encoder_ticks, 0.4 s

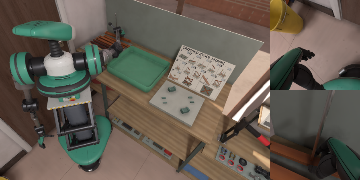R joints 69 39 -37 40 34 -45 52, 739 -513 891, 38 16 -91, 64 -76 13, 14, tips 15 25 124, 15 63 125, 6 44 69, -10 40 61, -21 40 56. L joints -8 10 5 23 12 -19 97, -4 334 321, 5 -47 -88, 40 -80 45, 96, tips 15 12 123, 21 -106 124, 4 -106 125, -13 -107 122, -28 -104 102. Torso joints 232. Base. Camera -829 -191 1829, 62 -23 -75, -28 -96 6
2829,2495,1630,2507,2440,1537,2639,14,15,25,124,15,63,125,6,44,69,-10,40,61,-21,40,56,1961,2161,2100,2306,2188,1827,3149,96,15,12,123,21,-106,124,4,-106,125,-13,-107,122,-28,-104,102,232,0,0,2048

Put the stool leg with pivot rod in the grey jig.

2730,2628,1673,2786,2540,1440,2618,0,19,62,109,22,29,109,6,44,66,-10,40,58,-21,41,53,1961,2161,2100,2305,2188,1828,3149,96,15,12,123,21,-106,124,4,-106,125,-13,-107,122,-28,-104,102,233,0,0,2048
